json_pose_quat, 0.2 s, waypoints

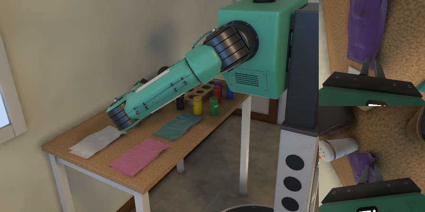R 633 -83 24, 42 0 -91, -91 0 -42, 15. L 629 87 24, 43 1 -90, -90 0 -43, 16. Base. Camera -359 1152 779, 56 -71 -43, -81 -58 -8
{"right": {"position": [0.633, -0.083, 0.024], "rotation": [0.151, -0.690, 0.692, -0.150], "gripper": 0.015}, "left": {"position": [0.629, 0.087, 0.024], "rotation": [0.157, -0.691, 0.689, -0.153], "gripper": 0.016}, "base": [0.000, 0.000, 0.000]}

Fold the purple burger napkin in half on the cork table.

{"right": {"position": [0.630, -0.083, 0.025], "rotation": [0.152, -0.689, 0.692, -0.152], "gripper": 0.016}, "left": {"position": [0.627, 0.087, 0.026], "rotation": [0.159, -0.691, 0.689, -0.153], "gripper": 0.020}}
